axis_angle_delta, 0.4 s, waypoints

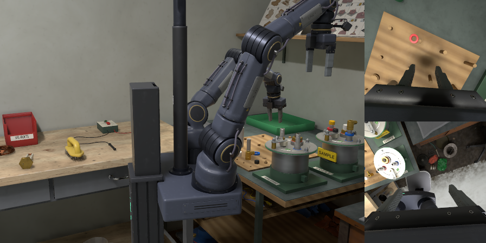R 413 -161 495, 0 0 -100, 0 -100 0, 110. L 576 497 159, 16 11 -98, 56 -83 0, 47. Base. Camera -293 -1360 655, 19 95 -25, 98 -20 -1

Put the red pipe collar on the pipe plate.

right position: 0.0 0.0 0.0
left position: 3.5 7.7 -7.7; rotation: 0.05 -0.04 1.00 34.2
base: 0.0 0.0 0.0
